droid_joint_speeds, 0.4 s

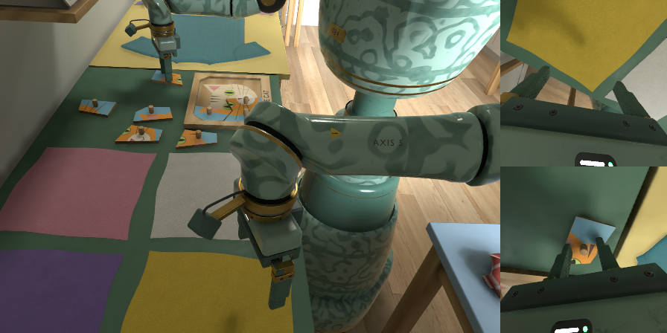R joints 23 6 26 67 142 106 117, 430 -416 781, 0 -1 -100, 6 -100 1, 42. L joints 32 46 -42 87 84 -102 57, 438 351 864, -1 0 -100, 0 -100 0, 110. Torso joints 430. Base. Camera 581 631 1307, -30 -70 -65, -94 35 5

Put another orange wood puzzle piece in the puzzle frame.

[0.00, 0.00, 0.00, 0.00, 0.00, 0.00, 0.00, 0.69, 0.00, 0.00, 0.00, 0.00, 0.00, 0.00, 0.00, 0.00, 0.000, 0.000, 0.000, 0.000]
